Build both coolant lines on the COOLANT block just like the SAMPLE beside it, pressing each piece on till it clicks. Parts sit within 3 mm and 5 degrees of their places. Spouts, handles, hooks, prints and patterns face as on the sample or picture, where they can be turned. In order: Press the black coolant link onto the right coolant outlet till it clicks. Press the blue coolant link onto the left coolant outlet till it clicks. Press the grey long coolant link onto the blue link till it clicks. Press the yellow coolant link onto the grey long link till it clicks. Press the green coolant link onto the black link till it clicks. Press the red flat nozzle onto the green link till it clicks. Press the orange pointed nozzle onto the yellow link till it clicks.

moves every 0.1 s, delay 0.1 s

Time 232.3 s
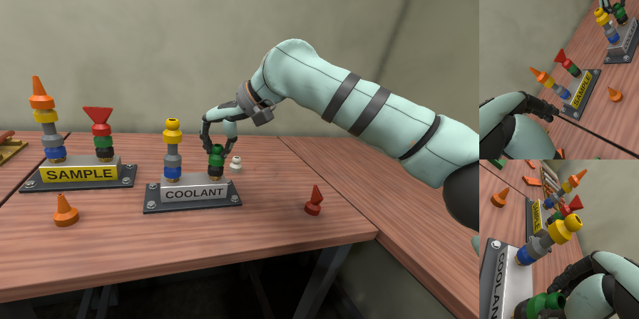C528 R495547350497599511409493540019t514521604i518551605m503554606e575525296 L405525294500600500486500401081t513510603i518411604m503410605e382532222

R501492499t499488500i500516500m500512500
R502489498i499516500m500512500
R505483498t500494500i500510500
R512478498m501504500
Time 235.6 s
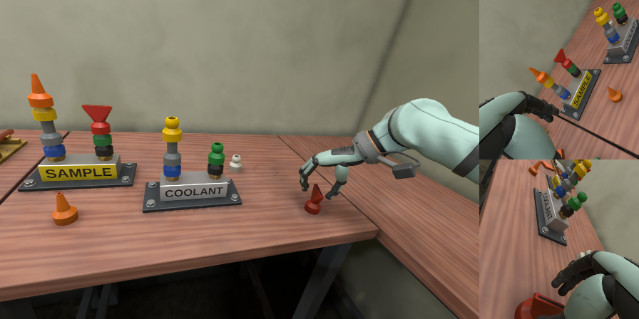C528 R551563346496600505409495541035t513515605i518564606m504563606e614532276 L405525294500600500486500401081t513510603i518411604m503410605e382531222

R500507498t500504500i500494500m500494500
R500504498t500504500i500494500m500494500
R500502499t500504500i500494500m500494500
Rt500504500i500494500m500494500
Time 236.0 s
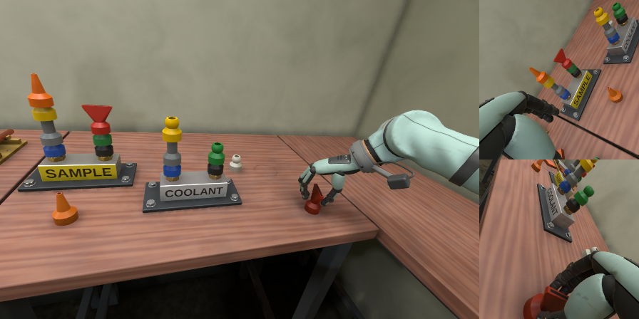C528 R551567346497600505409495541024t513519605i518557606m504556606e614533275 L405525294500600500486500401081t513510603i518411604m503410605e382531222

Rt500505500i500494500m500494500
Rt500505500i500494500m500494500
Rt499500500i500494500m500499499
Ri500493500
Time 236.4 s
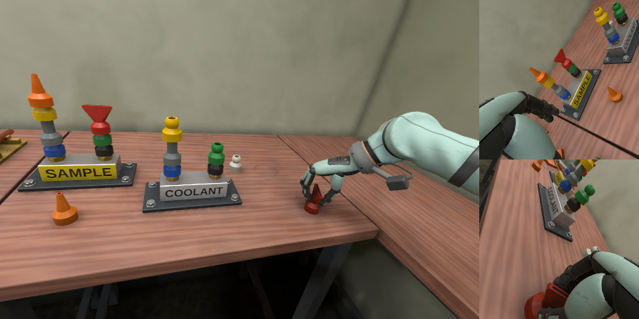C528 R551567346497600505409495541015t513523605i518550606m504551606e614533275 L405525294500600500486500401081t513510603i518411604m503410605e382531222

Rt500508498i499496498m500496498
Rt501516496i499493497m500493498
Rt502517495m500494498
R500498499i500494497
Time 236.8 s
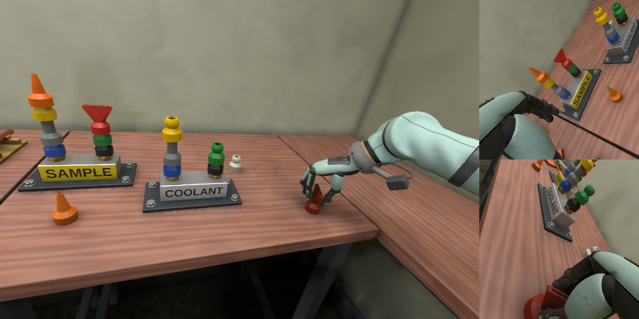C528 R551567346496600505409495541013t513522605i518547606m504549606e614533275 L405525294500600500486500401081t513510603i518411604m503410605e382531222

R499492499500501500500t501514496i500493497
R498484499500503500500
R493474499501509500500i499491497
R485468499501515500500
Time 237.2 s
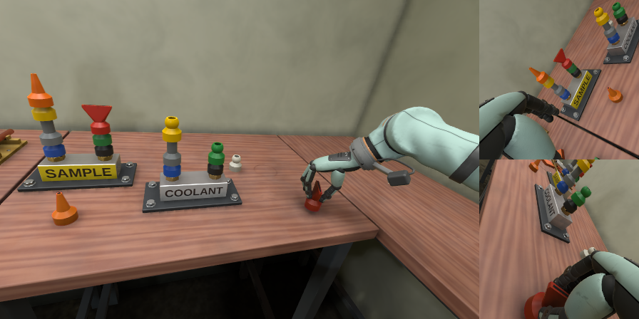C528 R550564346497600505410495543012t514524604i518548606m503550606e614532275 L405525294500600500486500401081t513510603i518411604m503410605e382531222

R477469500500518500500
R472472502500519500500
R468476502500518500500
R467479502500518500500e475486515
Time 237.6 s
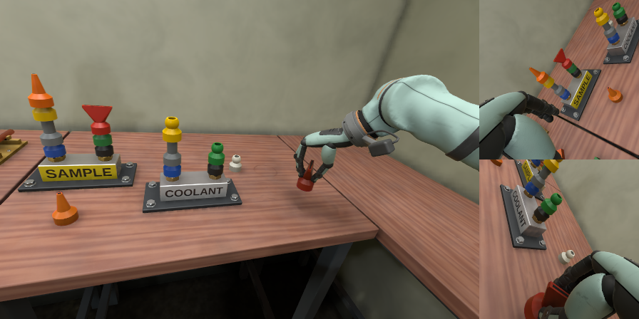C528 R541552347498600506424495564012t514524604i518548606m503550606e609528279 L405525294500600500486500401081t513510603i518411604m503410605e382531222

R466480502501519500500
R466480501501519500500t500514496i499491496m500494498
R466481501500518500500t500516496i499490496
R466481502500518501500t500517495i499489495m500493497
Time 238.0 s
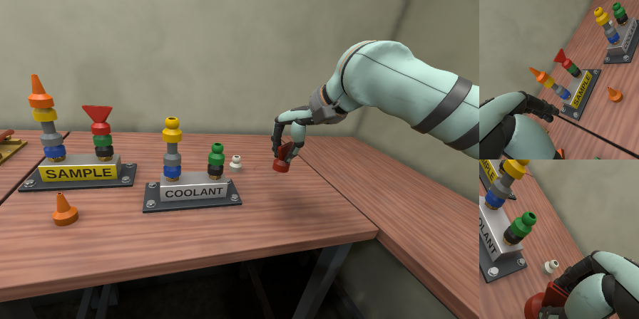C528 R526544348500600506445495583012t514524604i518548606m503550606e598521285 L405525294500600500486500401081t513510603i518411604m503410605e382531222

R465481502501519501500t501518494
R465481502501519500500
R466482502501518500500
R466485502500518500500
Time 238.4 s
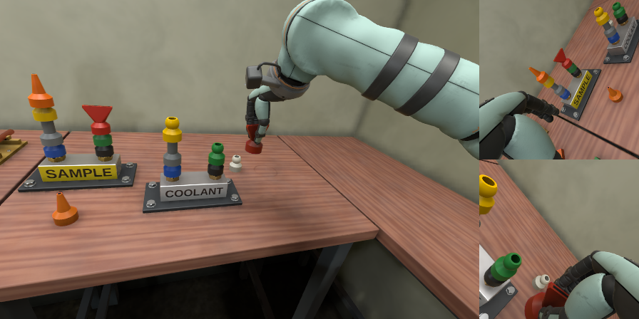C528 R511536350502600506470495595012t513524605i517548605m503549606e580513289 L405525294500600500486500401081t513510603i518411604m503410605e382531222

R468492502500517500500
R472499501501515500500
R484505500501510501500
R495507499501506501500
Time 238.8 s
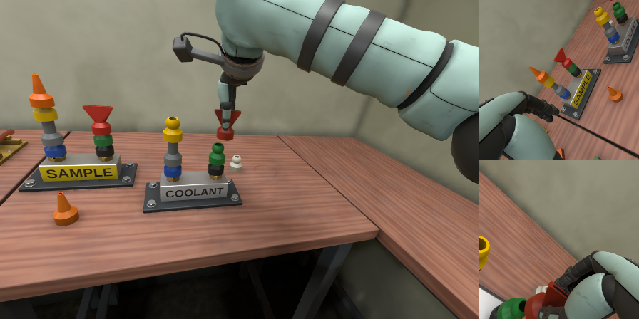C528 R497532351503600505495495600012t513524604i517548605m503549606e560508289 L405525294500600500486500401081t513510603i518411604m503410605e382531222

R500504499t499515495i500490496
Rt499513496i500492497m501495498
R501499499500500500500
hold
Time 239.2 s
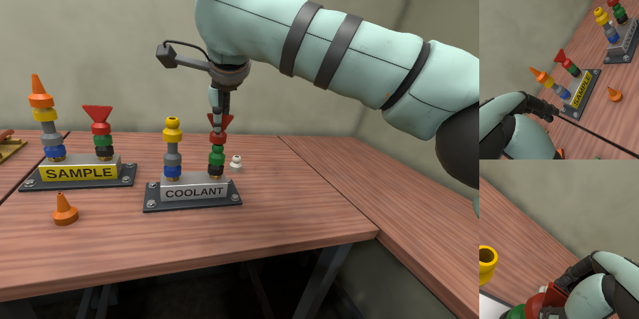C528 R495535351503600506501494600012t513524604i517548605m503549606e558508289 L405525294500600500486500401081t513510603i518411604m503410605e382531222

hold
R502501499500497500500
R503504499500494500500
R503507499e503504503
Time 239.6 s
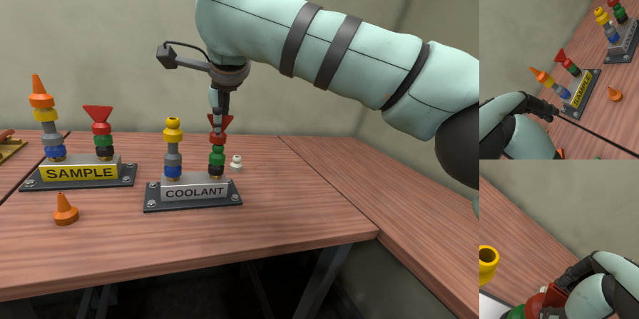C528 R495535351503600505499495600012t513524604i517548605m503550606e559509290 L405525294500600500486500401081t513510603i518411604m503410605e382531222

R502507499
R501506498
R501506499
R501504499
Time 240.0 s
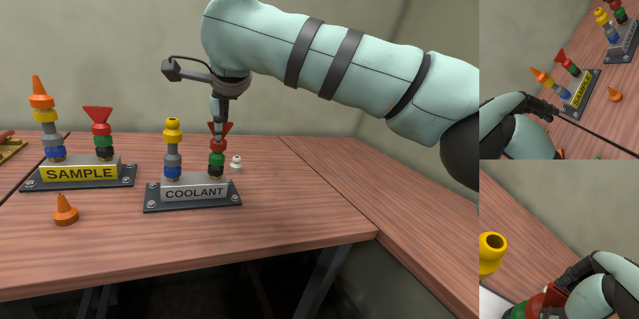C528 R495539351503600506496494600012t513524604i517548605m503550606e561510290 L405525294500600500486500401081t513510603i518411604m503410605e382532222

R501503499499500500500t500515496i500491497m500494498
Rt500516495i500490496m500493497
Rt501518494i500489495
hold
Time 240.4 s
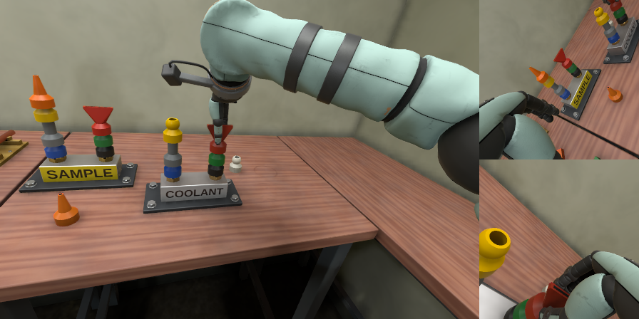C528 R495540352503600505496495600012t512524604i518548605m503549606e561510291 L405525294500600500486500401081t513510603i518411604m503410605e382532222

Ri499489496
R501502499
R501504499
R501505499
R501506500
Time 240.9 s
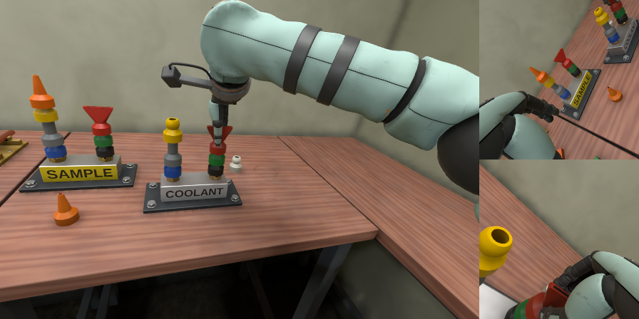C528 R495541352503600505496495600012t513524604i518548605m503549606e561511291 L405525294500600500486500401081t513510603i518411604m503410605e382532222

R501508500
hold
hold
R501504500
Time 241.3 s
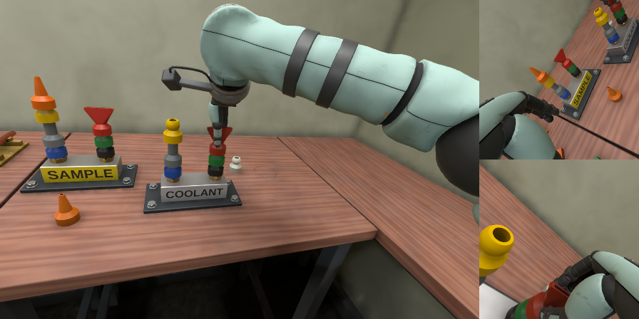C528 R495541352503600506496495600012t513525604i518548605m503550605e561511292 L405525294500600500486500401081t513510603i518411604m503410605e382532223

R501501500
R501499500
R502497499
R502497499
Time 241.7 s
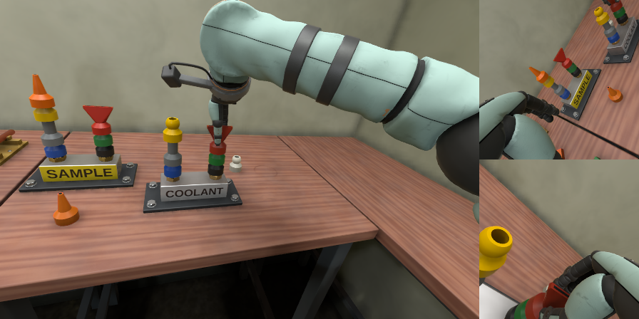C528 R495541352503600505496495600012t512524604i518547605m503549605e561511291 L405525294500600500486500401081t513510603i518411604m503410605e382532222

Rt502516496i499491497
Rt501514496i499492497m501494498
Rt501516495i499491496
Rt501514496i499493497
Rt501515496i499492497
Rt500507499i500496499m500497499
R501499499t499500500i501500500m499500500
Rt500499500i500501500m500501500
Rt500499500i500502500m500502500
R501498499t500498500i500502500m501502500
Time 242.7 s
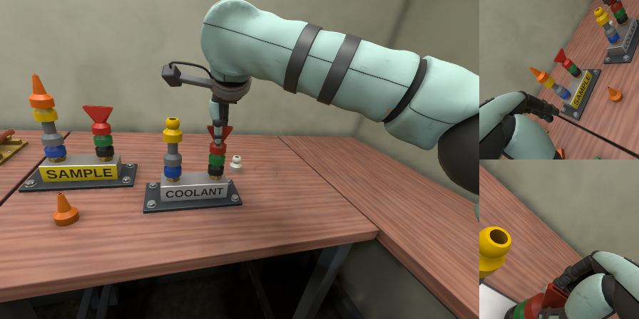C528 R495540351503600505496495600016t513522605i518549606m503551606e561510291 L405525294500600500486500401081t513510603i518411604m503410605e382531222

R501496499t500498500i500503500m500503500
R501493499t500492499i500511500m500510499
R501489498t500488499i500515500m500513499
R500479498501499500500i500515499m500514499
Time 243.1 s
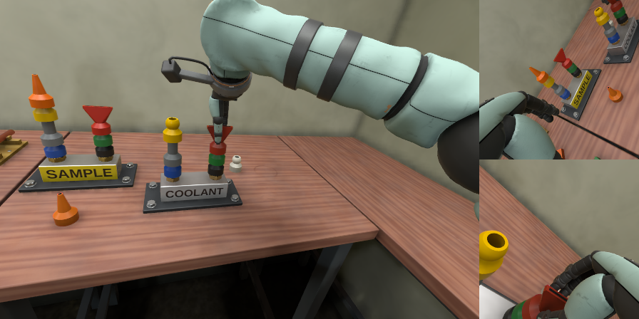C528 R495539351503600505496495600026t513518605i518555606m503557606e560510290 L405525294500600500486500401081t513510603i518411604m503410605e382531222

R497467497501497500500t500494500i500510500
R488465492500495500500t500499500
R475471486500493499500
R464483481501491499500
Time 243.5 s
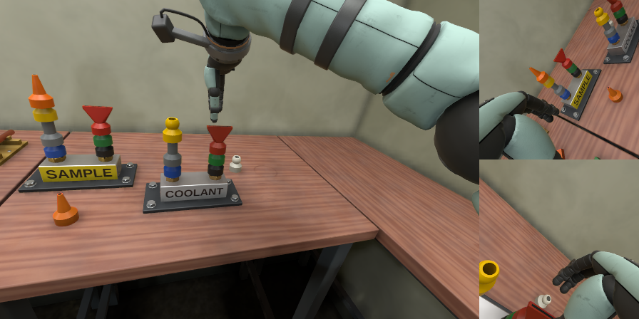C528 R491526349503600505490495599046t513510604i518568606m503568605e556507288 L405525294500600500486500401081t513510603i518411604m503410605e382531222

R456495477501491499500
R454502475501491500500
R454505475501491500500e467503492
R454507475501491499500e464505489
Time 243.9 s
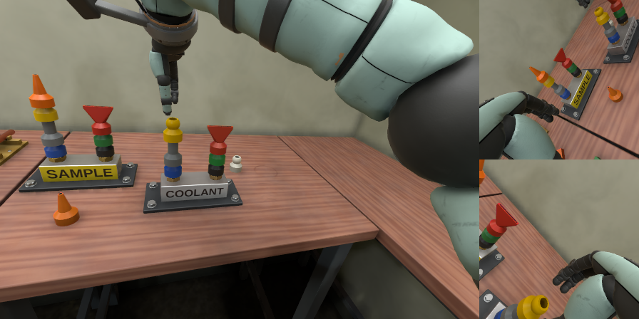C528 R471524340504600507476494597045t513511604i518568606m503568605e542506285 L405525294500600500486500401081t513510603i518411604m503410605e382532222

R454506474501491500500
R454508475501490500500
R455509476501490500500
R459517478501491500500
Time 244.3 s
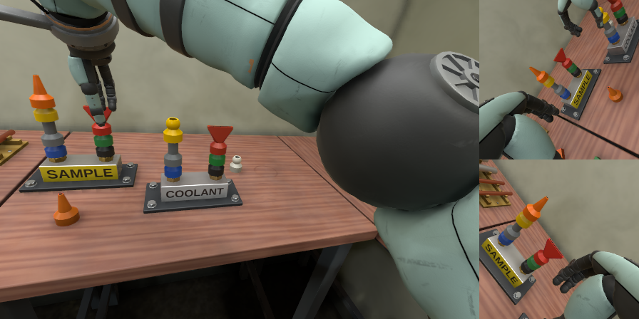C528 R450528329504600508462494592045t513511604i518568606m503568605e526508279 L405525294500600500486500401081t513510603i518411604m503410605e382531222

R465527480501491500500
R476537486501491500500
R487544492501491500500e502517513
R496543496500492500500e507515515
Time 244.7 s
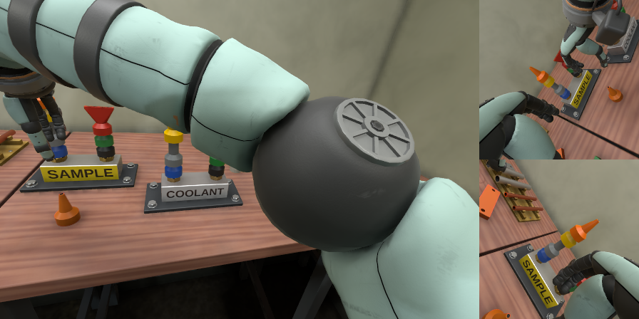C528 R436542322504599510450493586045t513511604i518568606m503568605e517514277 L405525294500600500486500401081t513510603i518411604m503410605e383532222

R501536498500494500500
R502527498500495500500
R502516499500497500500
R502508499500498500500
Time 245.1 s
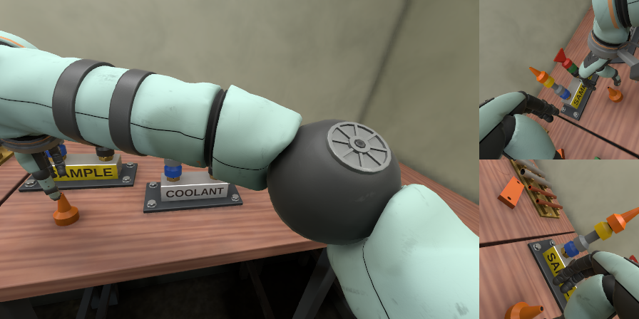C528 R435557321504599511442493581045t513511604i518568606m503568605e521519283 L405525294500600500486500401081t513510603i518411604m503410605e382531222

hold
R502499499
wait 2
R501498499
R501499499t500504500i500497499m500497500
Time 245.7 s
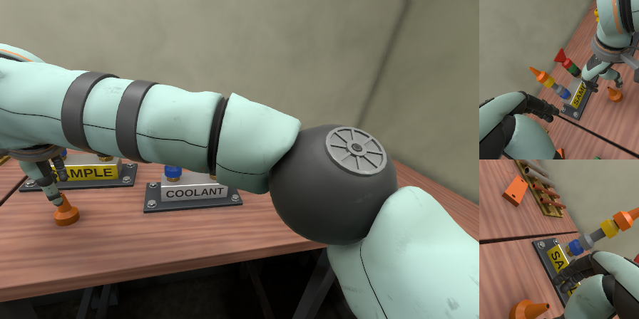C528 R435559321503599511441493581045t513511604i518568606m503568605e521520284 L405525294500600500486500401081t513510603i518411604m503410605e382531222

R502504499t500506500i500495500m500495500
R502510499
R502513499t500505500i500495500m500495500
R502513499t500504500i500495500m500495500
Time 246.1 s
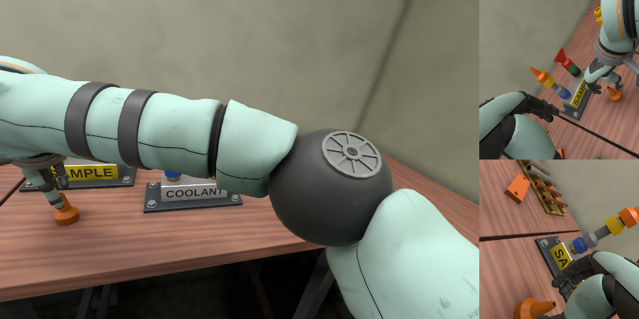C528 R435562321503599511441493581036t513515604i518564606m503564605e521521285 L405525294500600500486500401081t513510603i518411604m503410605e382531222

R502510499i500494500m500495500
R501507499t500503500i500495500m500495500
R501504499t500503500i500494500m500495500
R502502499t500504500i500494500m500495500
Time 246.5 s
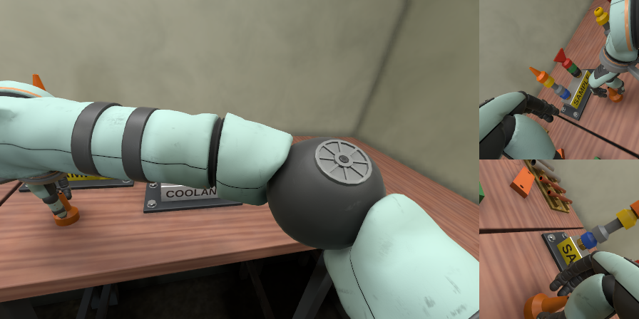C528 R435567321503599511441493581026t513519604i518558605m503558605e522523286 L405525294500600500486500401081t513510603i518411604m503410605e382531222

Rt500504500i500494500m500495500
Rt500504500i500494500m500495500
Rt500504500i500494500m500495500
Rt500504500i500494500m500495500
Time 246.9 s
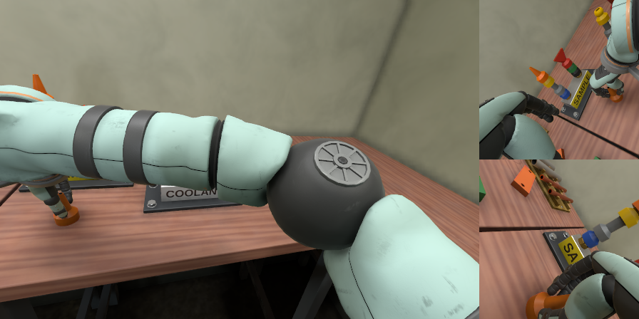C528 R435568321503599511441493581016t513523604i518551606m503552605e522524286 L405525294500600500486500401081t513510603i518411604m503410605e382531222

Rt500504500i500494500m500495500
Rt500501500i500498499m500499500
Rt500507498i499495498m500498499
Rt501514496i499492496m500497498
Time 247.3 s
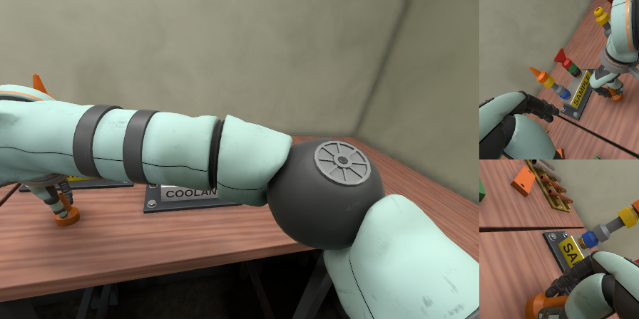C528 R435568322503599511441493581012t513523605i518547606m503549606e522524286 L405525294500600500486500401081t513510603i518411604m503410605e382531222

Rt502519494i499489495m500495497
Rt502517494
R502499499t502517494i499489496m501493497
R503499499t501512497i499493498m501495498
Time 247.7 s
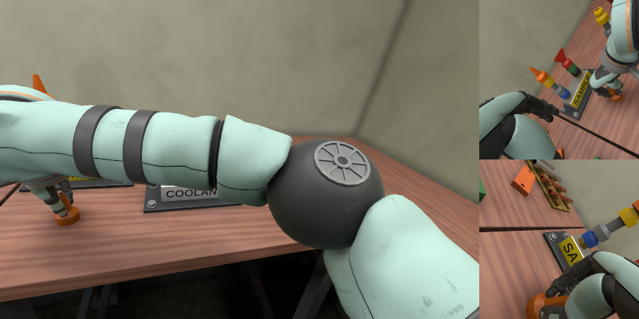C528 R435568321503599511441493581009t513526604i518546605m503549605e522524286 L405525294500600500486500401081t513510603i518411604m503410605e382531222

hold
Ri499492497
Rt501513496m500494498
Rt501515495i499490496
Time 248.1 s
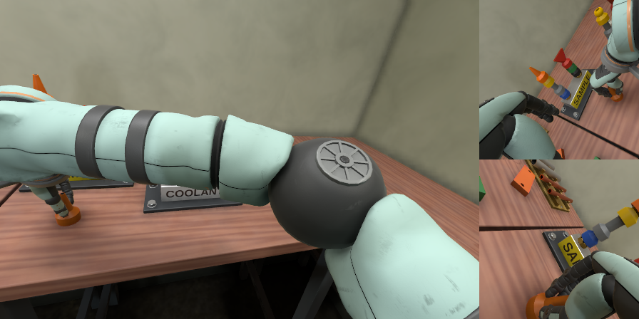C528 R435568322503599511441493581010t513526605i519546606m503550605e522524286 L405525294500600500486500401081t513510603i518411604m503410605e382531222

R501496499t502517494i498489496m501493497
R501490499
R504478501t501512496i498493497m501494497
R508465503
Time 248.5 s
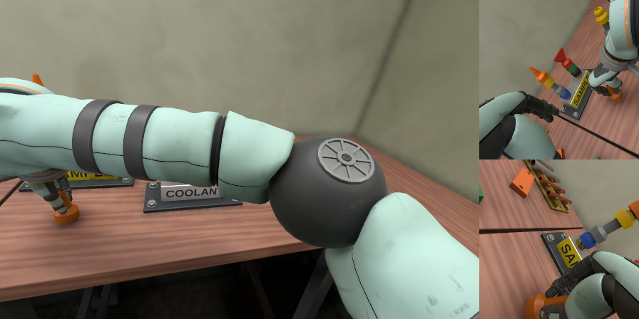C528 R435565321504599511441493581009t513526604i518546606m504549606e522523286 L405525294500600500486500401081t513510603i518411604m503410605e383531222

R513457505
R519456509m500495498
R526457514e514485500
R531461516
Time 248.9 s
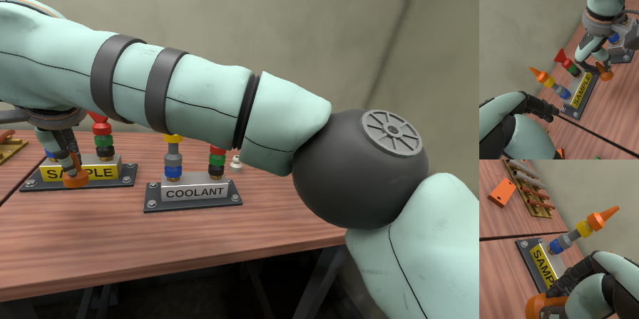C528 R442547325503599511441493581010t513525604i517546605m503549605e526517285 L405525294500600500486500401081t513510603i518411604m503410605e382531222

R533462517
R533464518t502513496i500492497
R534464518
R534464518
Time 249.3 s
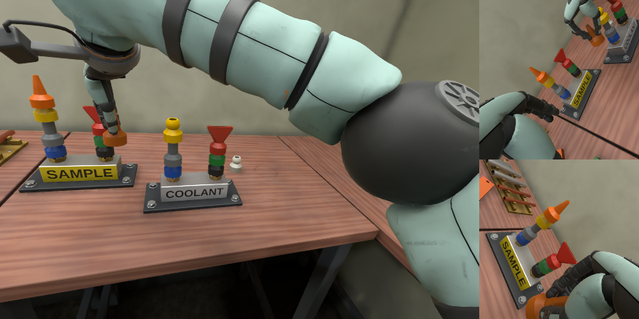C528 R455531334503599511441493581010t513526604i518546605m503549605e535511286 L405525294500600500486500401081t513510603i518411604m503410605e382532222

R533467518
R532472517t501515495i499491496m500494497
R529484514t502516495i499490496m500493497
R522500510t502517494
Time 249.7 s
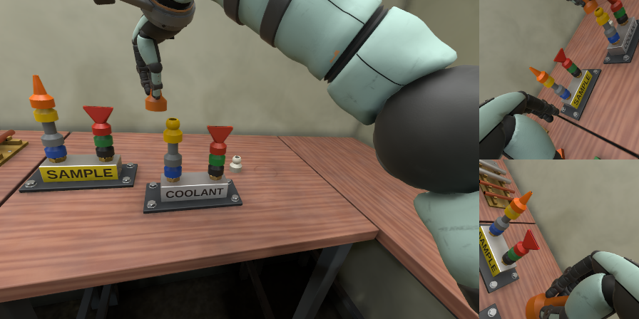C528 R469519342503599511441493581009t513526604i518546605m503549605e541508286 L405525294500600500486500401081t513510603i518411604m503410605e382532222

R515509507t502515495i499492497m501494497
R508510503t501512497i499493498m501495498
R503507499
R501502498
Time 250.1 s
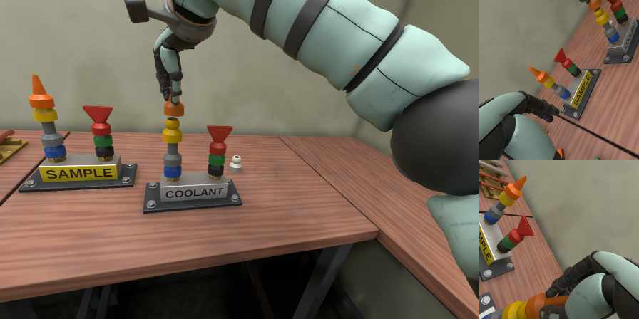C528 R474522344503599511441493581010t513526604i518546606m503549605e547509289 L405525294500600500486500401081t513510603i518411604m503410605e382532222

hold
hold
hold
R500501499e496499499
R499503498e497501500
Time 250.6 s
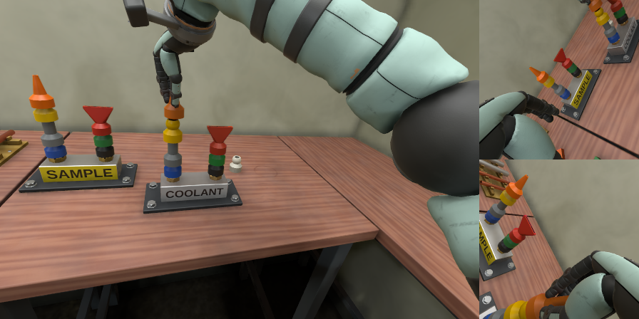C528 R474523344504599511441493581010t513526605i518546606m503549606e547510289 L405525294500600500486500401081t513510603i518411604m503410605e382532222

R500505498
R501507499
R502507499
R502508499
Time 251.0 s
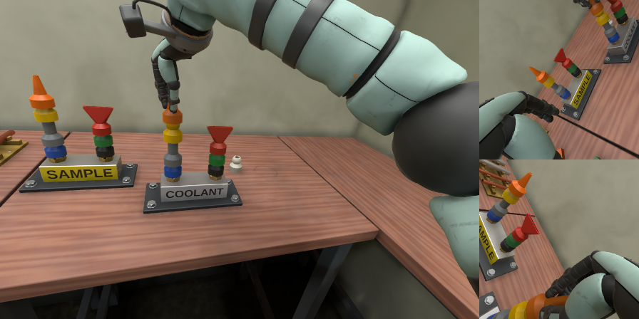C528 R473526344503599511441493581010t512526605i518546606m503549606e548510289 L405525294500600500486500401081t513510603i518411604m503410605e382532222

R502508499t502514495i499492496m500494497
R501508499t502516495i499491496m500493497
R501508500499500500500t503517494i499490496
R501508500m501492497
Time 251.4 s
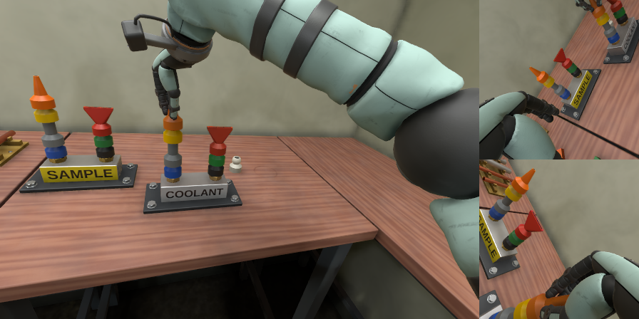C528 R473528345503599512441492581009t512526604i518546605m503549605e549511291 L405525294500600500486500401081t513510603i518411604m503410605e382532222

R501509500t502513496i499492497m501494498
Rt501507498i499494498m501496499
hold
hold
R501505500
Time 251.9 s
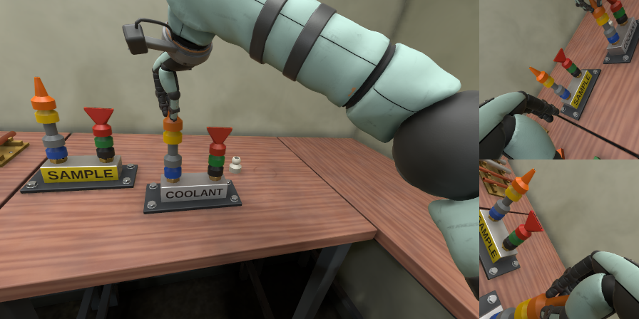C528 R473529345503599512441492581010t512526604i518547606m502550605e549512291 L405526294500600500486500401081t513510603i518411604m503410605e382532223

R501501500
R501499500
R502497499
R502497498
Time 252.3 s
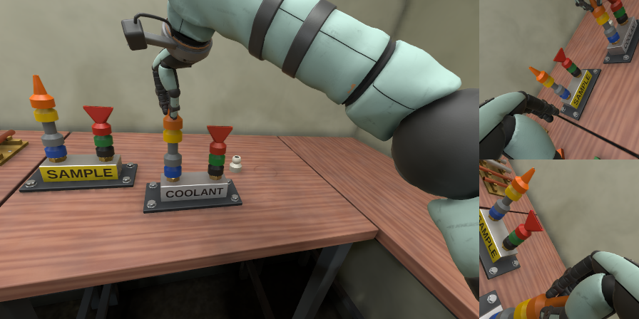C528 R473528345503599511442493581010t512525604i517546606m503549605e549511290 L405525294500600500486500401081t513510603i518411604m503410605e382532222

Rt501509498i500495498
Rt501510498i500494498
Rt501511497i500493497
Rt501509498i500495498
Rt500503499i500498499m500499499
R501499499t500499500i499501500m500501500
Rt500498500i499501500m500501500
R502498499t500498500i499502500m500502500
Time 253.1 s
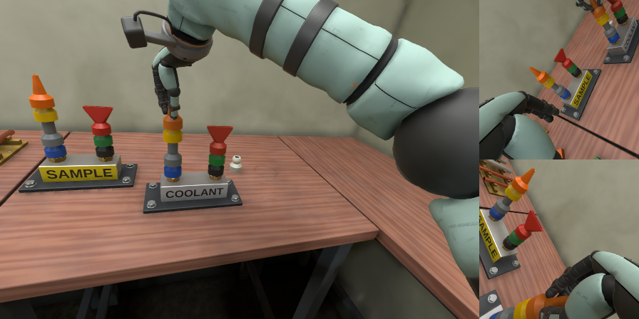C528 R473528344503599511441493581012t512524605i518547606m503550606e549511290 L405525294500600500486500401081t513510603i518411604m503410605e382531222

R502497499t500497500i500502500m500503500
R502495499t500495500i500508500m500507500
R501492499t500490500i500515500m500511500
R502489499t501486500i500519500m500514500
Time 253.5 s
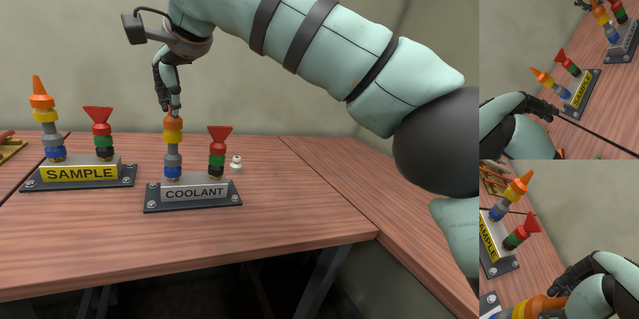C528 R473527344503599511441493581020t512520605i517552606m503555606e549510290 L405525294500600500486500401081t513510603i518411604m503410605e382532222

R504482498t501487500i500516500m500514500
R507475497499500500500t501493500
R517476494498500501500
R530481491498500501500
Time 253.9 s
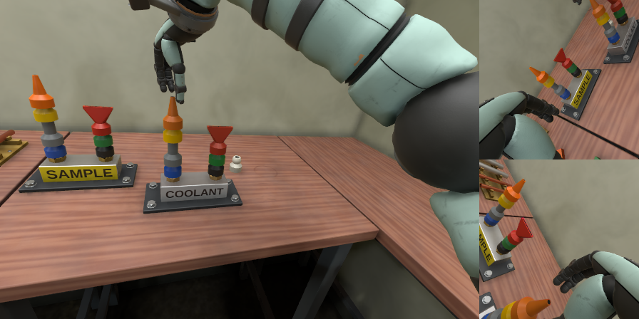C528 R475518343503600509441494581049t513508605i517570606m503570606e546508288 L405525294500600500486500401081t513510603i518411604m503410605e382532222

R540486488497500501500m501501500
R545489487496500501500e540496499
R545491486496500501500
R542492487496500501500
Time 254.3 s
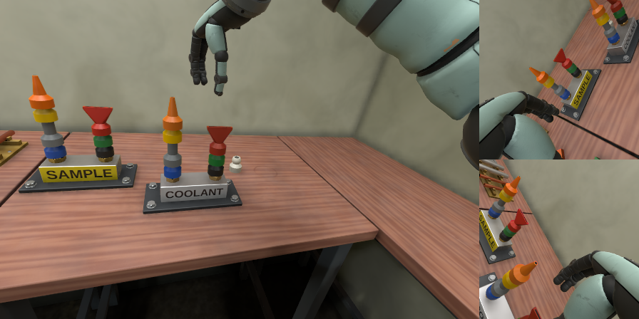C528 R492513339501600505441496581050t513508605i517570606m504571606e561505287 L405525294500600500486500401081t513510603i518411604m503410605e382532222

R535494489496500501500
R527496491496500500500
R519496494
R512497496499500500500
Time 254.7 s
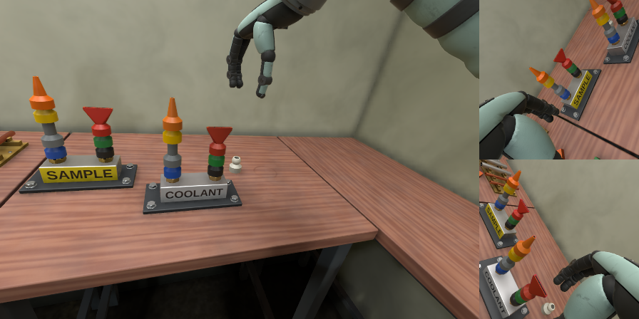C528 R506511335500600501442500581050t513508605i517570606m504571606e575505286 L405525294500600500486500401081t513510603i518411604m503410605e382532222

hold
hold
hold
hold
R501498499
